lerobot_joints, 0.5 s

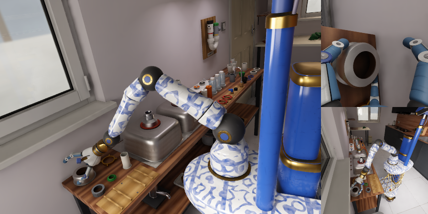R joints 9 52 20 97 -13 -17 50, 734 117 52, 74 28 -61, 59 -71 39, 117, tips 0 -65 148, 61 35 146, -56 33 147. Torso joints 468. Base. Camera -7 677 688, 39 -82 -42, -92 -36 -14
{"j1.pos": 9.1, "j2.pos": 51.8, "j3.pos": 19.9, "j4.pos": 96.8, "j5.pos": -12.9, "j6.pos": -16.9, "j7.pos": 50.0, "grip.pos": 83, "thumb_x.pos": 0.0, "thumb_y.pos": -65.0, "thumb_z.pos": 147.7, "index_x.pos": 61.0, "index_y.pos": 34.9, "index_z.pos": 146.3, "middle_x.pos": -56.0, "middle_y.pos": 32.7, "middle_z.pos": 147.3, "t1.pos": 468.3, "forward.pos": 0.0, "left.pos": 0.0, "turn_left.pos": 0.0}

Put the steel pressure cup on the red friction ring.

{"j1.pos": 9.1, "j2.pos": 51.7, "j3.pos": 19.9, "j4.pos": 96.9, "j5.pos": -12.8, "j6.pos": -17.0, "j7.pos": 50.0, "grip.pos": 68, "thumb_x.pos": 0.0, "thumb_y.pos": -51.8, "thumb_z.pos": 148.7, "index_x.pos": 61.0, "index_y.pos": 34.8, "index_z.pos": 146.2, "middle_x.pos": -46.0, "middle_y.pos": 25.8, "middle_z.pos": 147.5, "t1.pos": 468.3, "forward.pos": 0.2, "left.pos": -0.3, "turn_left.pos": 0.0}
